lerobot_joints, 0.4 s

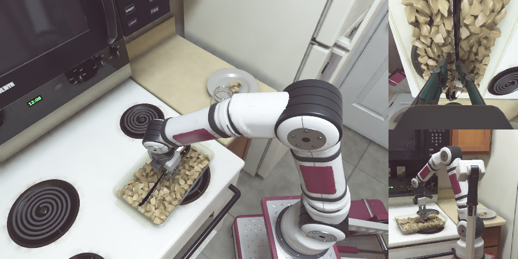R joints 21 18 0 111 -11 49 -67, 712 -196 996, -2 -14 -99, 80 -60 7, 25. Torso joints 375. Camera 649 207 1780, -3 -58 -81, -100 5 0
{"j1.pos": 20.9, "j2.pos": 18.5, "j3.pos": 0.0, "j4.pos": 111.3, "j5.pos": -10.6, "j6.pos": 48.8, "j7.pos": -66.7, "grip.pos": 21, "t1.pos": 375.2}

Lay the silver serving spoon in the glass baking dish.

{"j1.pos": 20.3, "j2.pos": 13.1, "j3.pos": 0.7, "j4.pos": 108.1, "j5.pos": -9.7, "j6.pos": 57.3, "j7.pos": -67.2, "grip.pos": 51, "t1.pos": 375.3}
